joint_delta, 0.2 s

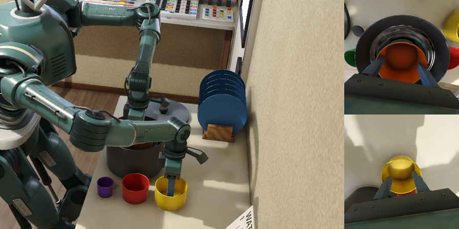R joints 90 39 -111 87 -89 69 -132, 506 -216 65, 0 -1 -100, 0 -100 1, 55. L joints 94 5 -107 98 -87 73 -89, 373 -48 109, 0 0 -100, 0 -100 0, 87. Torso joints 411. Base. Camera 518 -1336 1081, -2 83 -56, 99 8 8

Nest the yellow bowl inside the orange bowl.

R484498499491494484496520 L481495484491480484501505 B500500500
